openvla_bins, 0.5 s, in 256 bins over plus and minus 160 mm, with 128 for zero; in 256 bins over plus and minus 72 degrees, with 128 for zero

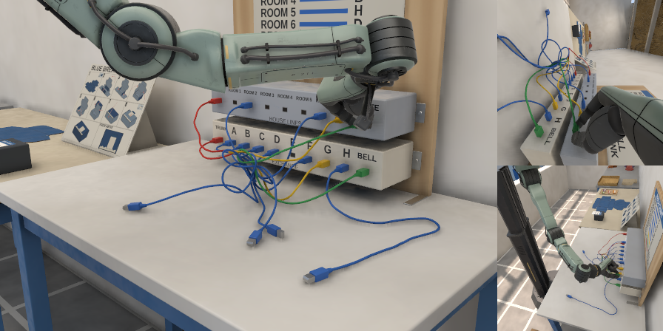R 205 -84 976, 47 44 76, -73 -30 62, 1, tips 18 42 149, 22 71 152, 8 54 76, -13 51 67. Base. Camera 366, -2 -96 -27

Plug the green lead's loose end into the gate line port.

133 127 133 128 128 128 0 128 128 128 128 128 128 128 128 128 128 128 128 128 128 128
